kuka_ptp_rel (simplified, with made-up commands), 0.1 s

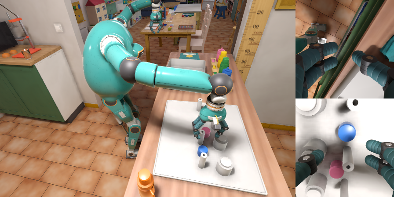R joints 48 94 -45 59 -81 86 -9, 388 -681 956, 0 -1 -100, -98 19 0, 57, tips 0 -37 145, 12 36 147, -12 36 146. L joints 69 94 -32 123 -67 105 57, 332 329 1097, -1 0 -100, 100 8 -1, 19, tips 0 19 145, 12 -17 147, -12 -17 147. Torso joints 476. Base. Camera 137 -1078 1475, 4 79 -61, 99 -10 -6

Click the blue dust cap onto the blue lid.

R: PTP_REL {A1 -1.38, A2 -0.84, A3 -0.35, A4 -0.37, A5 0.21, A6 -1.86, A7 -0.36}
R: GRIP(56.8)
L: PTP_REL {A1 -0.02, A2 0.08, A3 0.03, A4 0.06, A5 0.05, A6 -0.04, A7 0.00}
L: GRIP(18.4)
